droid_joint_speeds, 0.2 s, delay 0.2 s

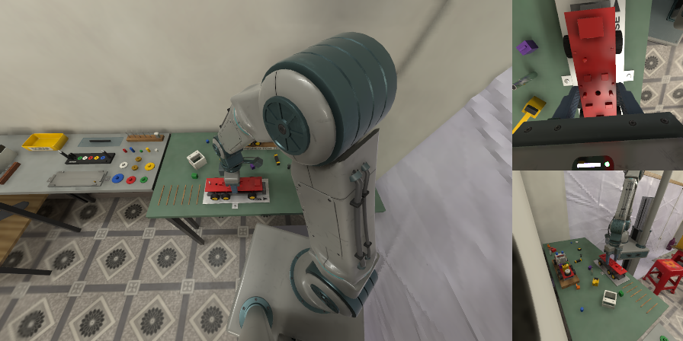R joints -60 22 -5 123 4 35 124, 288 351 75, 0 0 -100, -95 -31 0, 58. Torso joints 458. Base. Camera -9 187 675, 52 14 -84, 28 -96 1

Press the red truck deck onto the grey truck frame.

[0.00, 0.02, 0.00, 0.00, 0.00, -0.01, 0.00, 0.57, 0.000, 0.000, 0.000, 0.00]
